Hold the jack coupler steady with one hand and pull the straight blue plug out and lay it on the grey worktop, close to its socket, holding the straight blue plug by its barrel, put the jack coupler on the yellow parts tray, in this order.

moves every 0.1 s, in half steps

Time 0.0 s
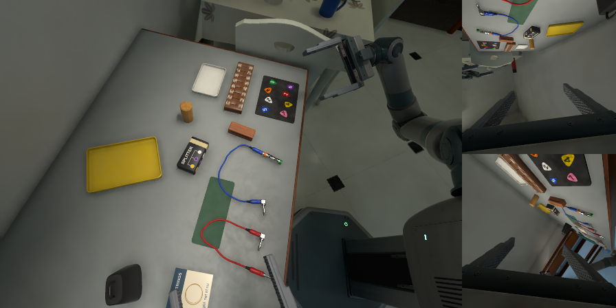C564 R570613364409507460540538417128e689661359 L504589242470507595405502470128e551648129

R501498498500500500497 L503498499500500500497
R497500496504500500500 L506502505497500505500
R488504492512500497495 L513506515491498514494
R476508486522500495500 L521516530483496525500
R465512481534500494493 L531524546475494539493
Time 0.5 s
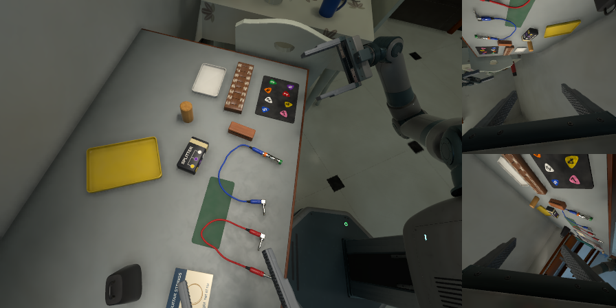C564 R567614363409511461540544420113e688660361 L506590245468510594405492469112e550648130

R455518474545498491500 L539532561467494550500
R446524469554496489492 L544536570460496559492
R440526468560492487500 L541540576455498560500
R438530472562490486493 L535542579452498561493
R436530476563488484500 L528542585451500561500
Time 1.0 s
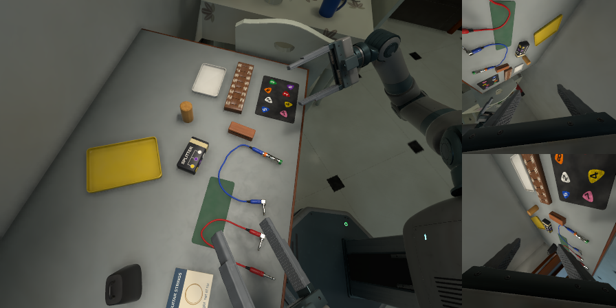C564 R556619358412533465548567443098e683649374 L514599260459522589418448475097e543645139

R436530480562486483492 L526542588449502560493
R439528479562482483500 L528542589447504559500
R440528477560480482493 L535544588445506558493
R443528475560478482500 L543546585445508558500
R448528470558476481492 L552548581444510555492
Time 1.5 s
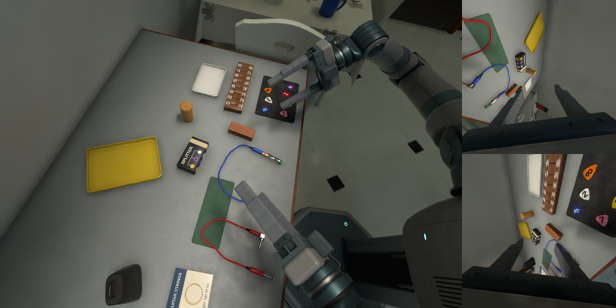C564 R543626354422557473562576481075e670628392 L520608278451534580447415504075e532636158

R452530466557472479500 L559550575442512554500
R459530460555470478493 L565550567442514552493
R466532457553468477500 L571552559438514550500
R473532451552466476492 L574552549439516548493
R481532448550464475500 L573554547438518545500e475388619
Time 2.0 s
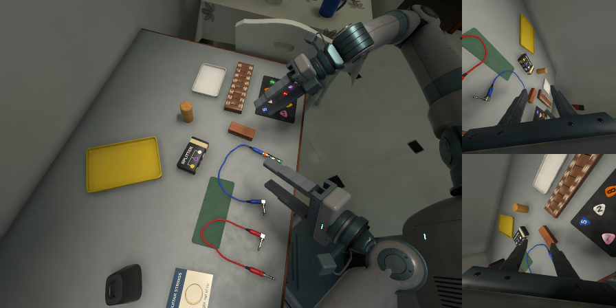C564 R535633346437576483573565523060e649597403 L533619291443546569482412544061e524622181

R489534446548462474493 L569554545436520545493e478348618
R498536445544460473500 L561556548435522542500e485310617
R504536446543460472497e370364470 L555556551434524539496e505310627
R507536448541458471500 L548558552433524537500e524338629
R510536452539456470500 L544560555432526534500
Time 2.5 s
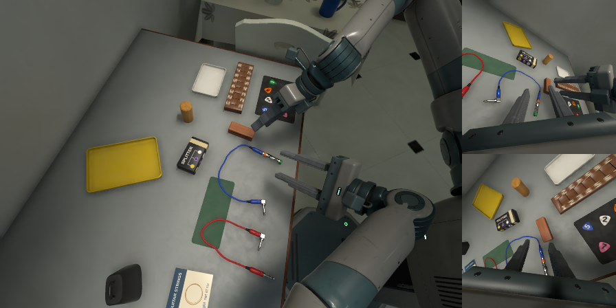C564 R534640335457590494571538560050e624566400 L545631302438556555514439578050e523590206

R511534454535456468500 L542560556432528534500
R515534456532456467500 L542562556431528531500
R515530460529458467500 L539560552436528527500
R517526466524462469500e406454441 L536556549440528522500
R516520472519468476500 L530548539449524518500
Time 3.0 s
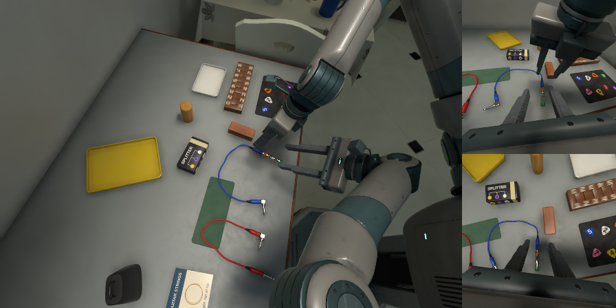C564 R537647328478597505555508583050e600548388 L552643313435564540539484591050e534576231

R513516477514474480500 L525538532460520514500e531538555
R510510485509482486500 L516524521473514509500e511572528
L509514509485508504500e498570508
hold
hold
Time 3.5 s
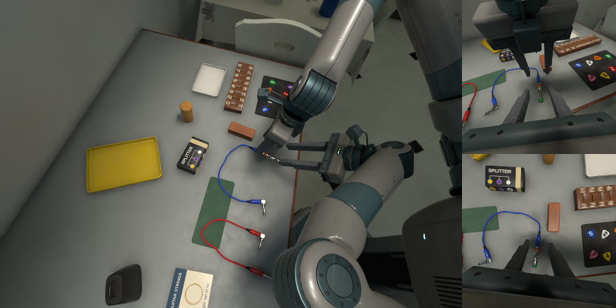C564 R538649326485599508547500588050e592546382 L554647317434567535547500589050e537584237

hold
L503498499
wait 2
R502496496 L504496497
R502494496
L504496497
R502496496
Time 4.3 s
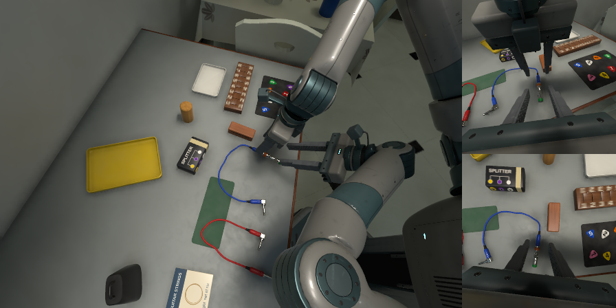C564 R538649325485599508547500588050e592546382 L554647317434567535547500588050e537585237

hold
hold
R501510498 L495510502
R498524499500500500493 L488524503500500500492
R496542500 L479540506
R493552501500500500494 L476550508500500500493
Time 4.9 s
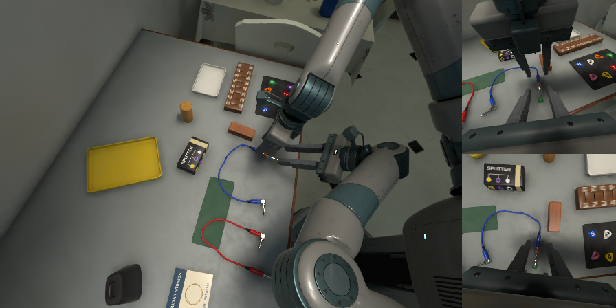C564 R538652325485599508547500588043e591547382 L553650317434567534546500589042e537586237

R495552502e480520499 L478552509e499536497
R497546501e477530498 L483548507500500500497
R498536499e482526500 L488538506
R498526499e484522501 L493528501
R501516498e492514503
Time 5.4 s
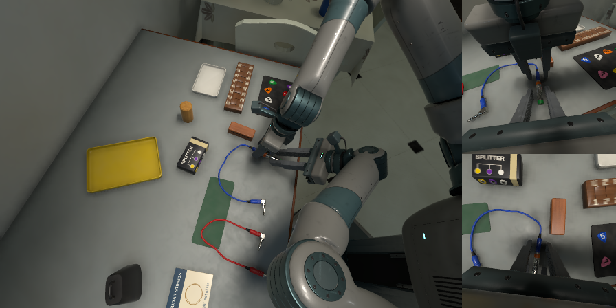C564 R537661326485599508547500588036e586551382 L549660319434567534546500589032e537592237

R501506498502498501497 L498506499
hold
R501498498502500501466 L501498498500500500468
R501498498500500500500
hold
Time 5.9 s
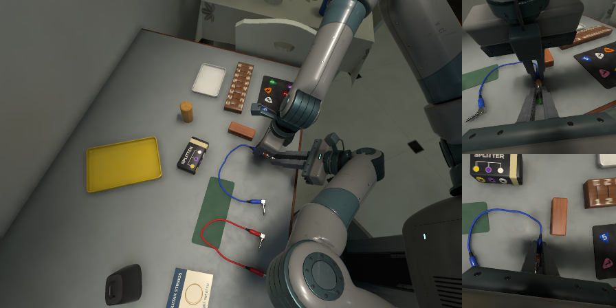C564 R536662326485598508546500589012e586552381 L549661319434567534546500589015e537592237

R503498499 L501498498
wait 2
R497498501
R491498505
R480498510
R468498516
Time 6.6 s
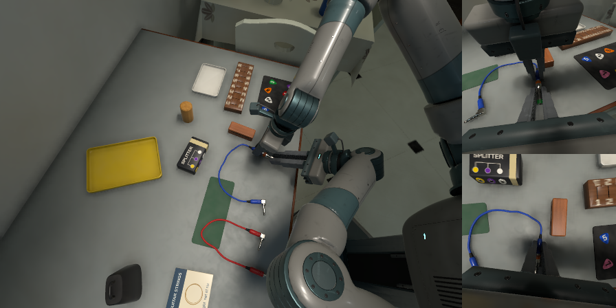C564 R536663326485599508546500589011e586552381 L548661320434567535546500589015e537592237

R456498523
R452496526
R455496525503498504500
R469496514502494501500
R483498503502482501500
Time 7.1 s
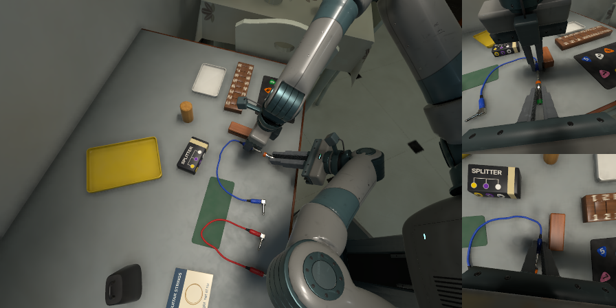C564 R528662330485599508545500589011e585552381 L549661319434567535546500589015e537592237

R493498497500472500500 L504500497500500500500
R502500492499466502500e507512508
R504500491499468502500e510514512
R506500492500478500500
R504498495500488500510
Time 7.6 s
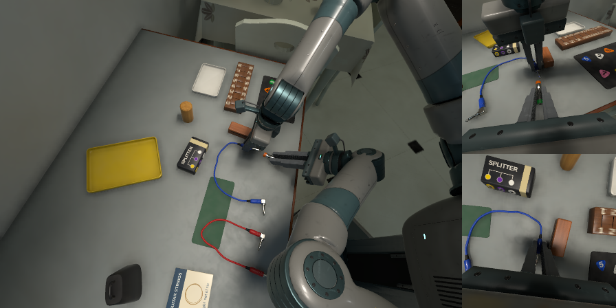C564 R527663330483598505527500596011e586553382 L549661319434566535546500589015e537592237

hold
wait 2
R501498498
hold
hold
R501484498
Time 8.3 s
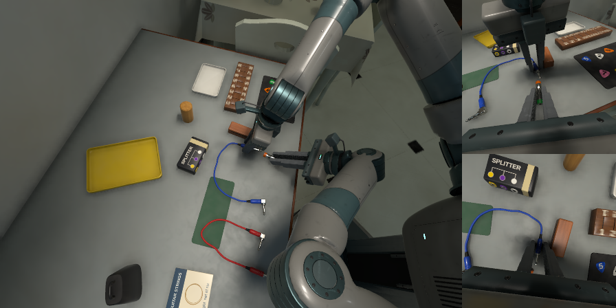C564 R527663329483598504525500597021e586554382 L549661319434566535546500589015e537592237

R502466496 L501496498
R503442499 L496484498
R505424504501502503500 L488466497
R512410526505510507500 L469444496
R519406553511518514500e578476531 L447430494
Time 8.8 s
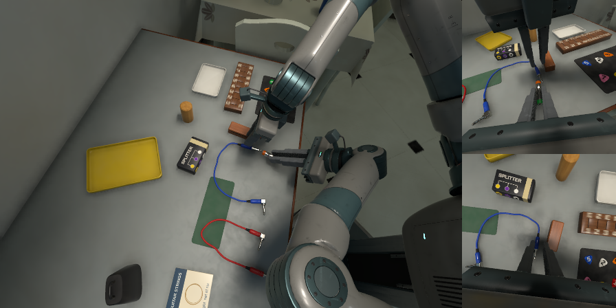C564 R528650332481598506528499596021e591548383 L546655319434567534547500589015e536590236

R529412583513524520500 L419428492
R534422603514526522509 L400432491e465460434
R539436617513526524500 L383444490e465468430
R541446622513528524514 L376454489e466480428
R540456619513526524500 L370464488
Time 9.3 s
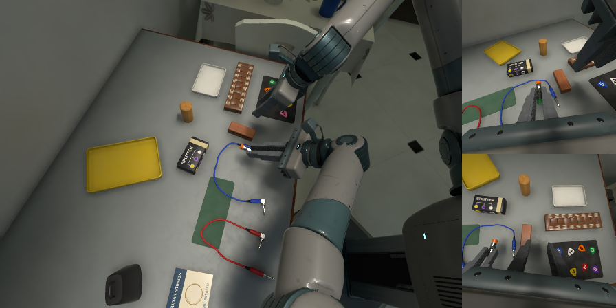C564 R535636353468593518545498589043e616552394 L525644318434567534546500589015e530581223

R535464611511524523507 L368470487
R529474592510520520500 L367478486
R522482573508516515500 L367484485
R516488545506512510500 L367490485
L366494484
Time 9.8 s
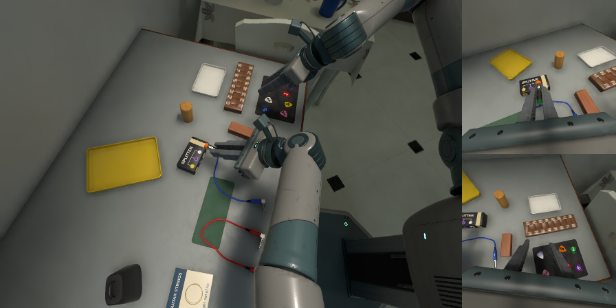C564 R539632369460588527555500584050e634568401 L498641316434567534546500589015e525579211

L365498485
L367502486
L367506486
L368510487
L368514487500500500500
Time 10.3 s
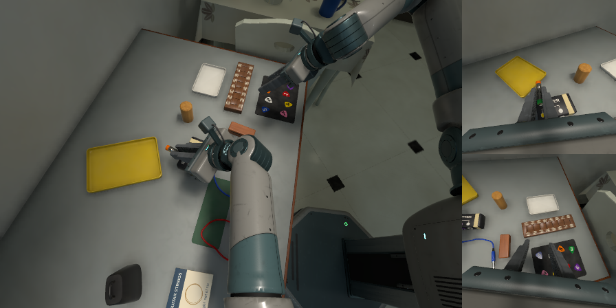C564 R540632370460587528556499583050e635569402 L470642313434567534546500589015e523582206

R501498498 L369518485
L371526486
L376532486
L385538489
L401538490
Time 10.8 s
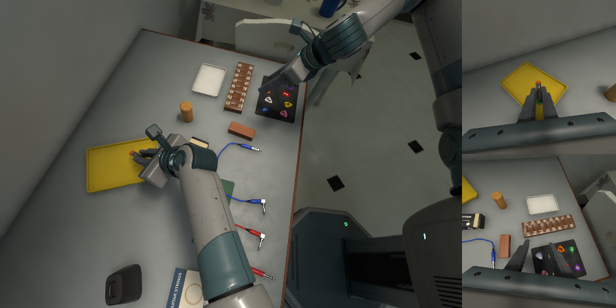C564 R539632370460587528556499583050e634569402 L445649311435568534546500589015e524588210

L424538492
L444534493
L469522496
hold
L498502499
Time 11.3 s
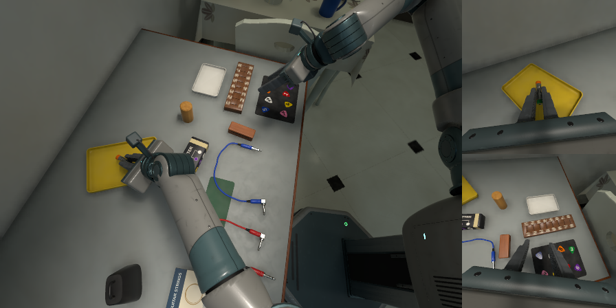C564 R539632370460587528556499583050e634569402 L435654310435567534546500589015e527595217

hold
hold
hold
L491502500
L480508504
L477518507
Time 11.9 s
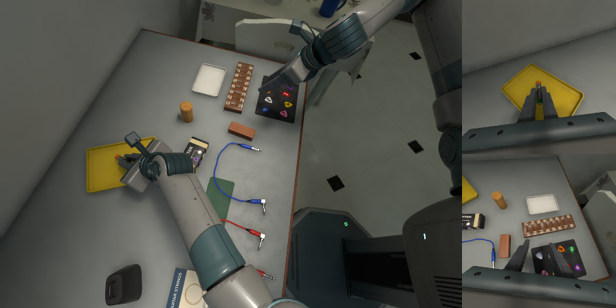C564 R539632370460587528556499583050e635569402 L434655311435568534546500589015e528596219

L479524506
L488524501
L496518500
L500512496502498501500
hold
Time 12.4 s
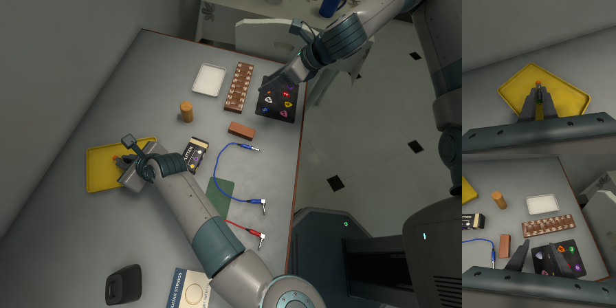C564 R539632370460587528556499583050e634569402 L431659312434567534546500589015e531600225

hold
hold
hold
L504500497498500499520
hold
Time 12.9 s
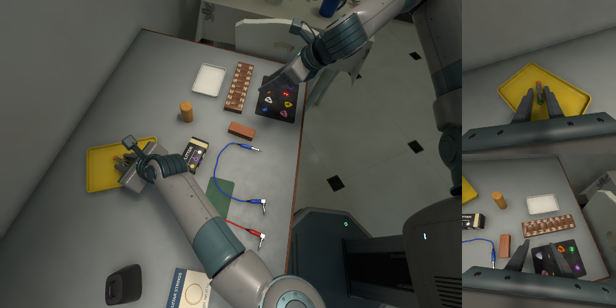C564 R539632370460587528556499583050e634569402 L431660312434567534546500589035e531601225

hold
hold
L506484496
L507468495
L511444492502500501507
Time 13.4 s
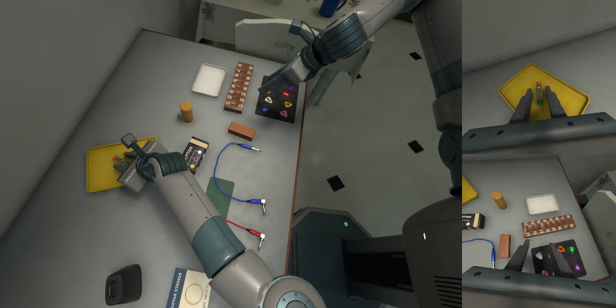C564 R539632370460587528556499583050e634569402 L431657312434567534546500589035e531600225

L520418487
L534398481500500500513
L548386474e470428430
L552394472500500500516e475432432
L552410472
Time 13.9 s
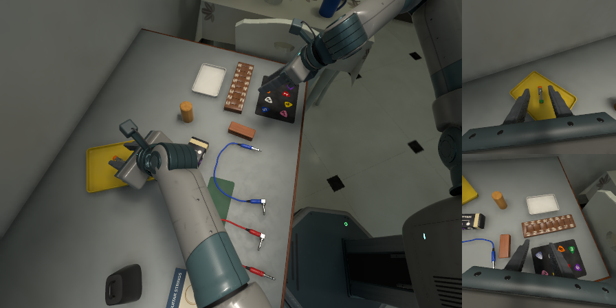C564 R539632370460587528556499583050e635569402 L438638308434567534546500589051e525587212

L539436479
L525462485
hold
hold
hold
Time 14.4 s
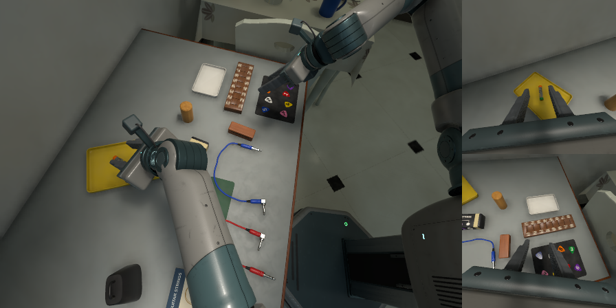C564 R539632370460587528556499583050e635569402 L442632306434567534546500589051e523581206

hold
hold
hold
hold
hold
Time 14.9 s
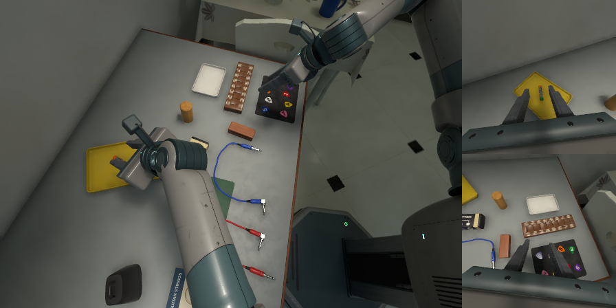C564 R539632370460587528556499583050e635569402 L442632306434567534546500589051e523581206

hold
hold
hold
hold
hold
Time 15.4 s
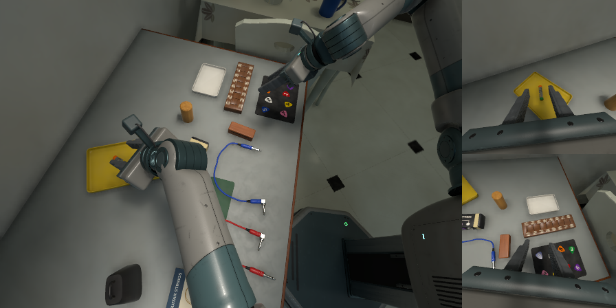C564 R539632370460587528556499583050e635569402 L442632306434567534546500589051e523581206

done
